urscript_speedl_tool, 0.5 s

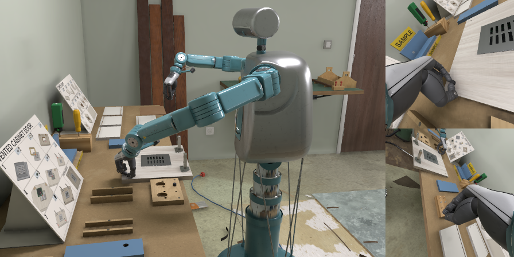R -116 419 1953, -1 100 0, -58 -1 -81, 0, tips 8 40 123, 20 47 125, 3 51 126. L -245 585 1280, 6 99 9, 79 0 -61, 1, tips 17 -34 106, 19 -56 108, 7 -45 63. Base. Camera 602, 0 29 96, 100 -1 0

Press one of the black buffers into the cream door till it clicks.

speedl(in_tool([0.000, 0.000, 0.000, 0.00, 0.00, 0.00]), a=5) # right
rq_move(254) # right
set_thumb([0.000, 0.000, 0.000]) # right
set_index([0.000, 0.000, 0.000]) # right
set_middle([0.000, 0.000, 0.000]) # right
speedl(in_tool([0.003, 0.000, -0.027, 0.00, 0.00, 0.00]), a=5) # left
rq_move(246) # left
set_thumb([-0.006, 0.047, 0.023]) # left
set_index([-0.009, -0.044, 0.029]) # left
set_middle([0.000, 0.000, 0.000]) # left
set_base([0.000, 0.000, 0.000])
